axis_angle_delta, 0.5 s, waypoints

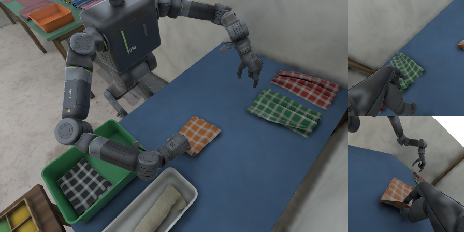R 479 -192 28, 0 41 -91, 0 91 41, 0, tips 15 36 124, 17 51 125, 6 44 65, -10 42 57, -22 41 52. L 529 225 102, -1 0 -100, -99 17 0, 47, tips 15 -4 124, 15 -90 125, 6 -44 74, -10 -40 66, -22 -39 60. Base. Camera 778 -454 740, -48 39 -79, 74 66 -12

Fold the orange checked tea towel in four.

right position: 0.0 0.1 0.1; rotation: -0.78 0.48 0.42 0.2; gripper: 0.8; thumb: 0.0 -0.9 0.0; index: -0.1 1.4 0.1; middle: 0.0 0.0 0.5; ring: 0.0 -0.1 0.4; little: 0.0 -0.1 0.3
left position: 0.0 0.0 0.0; gripper: 4.7; thumb: 0.0 0.0 0.0; index: 0.0 0.0 0.0; middle: 0.0 0.0 -0.1; ring: 0.0 0.0 0.0; little: 0.0 0.0 0.0
base: 0.0 0.0 0.0
